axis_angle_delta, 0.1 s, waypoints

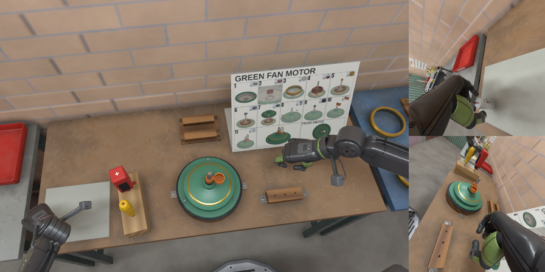R 448 -133 915, -1 0 -100, 35 94 -1, 7, tips 18 31 106, 18 63 108, 7 43 74, -9 40 66, -21 39 60. L 385 625 842, -13 23 -96, -79 -61 -5, 24, tips 15 -20 124, 15 -73 125, 6 -43 74, -10 -41 65, -21 -39 59. Base. Camera 139 171 1799, 45 -6 -89, -13 -99 0

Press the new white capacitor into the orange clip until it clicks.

right position: 0.0 0.0 0.0; rotation: 0.09 -0.09 0.99 0.5; gripper: 0.8; thumb: 0.0 0.0 0.0; index: 0.0 0.1 0.0; middle: 0.0 0.1 -0.1; ring: 0.0 0.0 -0.1; little: -0.1 0.0 0.0
left position: 0.0 0.1 -0.4; gripper: 2.4; thumb: 0.0 0.0 0.0; index: 0.0 0.0 0.0; middle: 0.0 0.0 0.0; ring: 0.0 0.0 0.0; little: 0.0 0.0 -0.1
base: 0.0 0.0 0.0
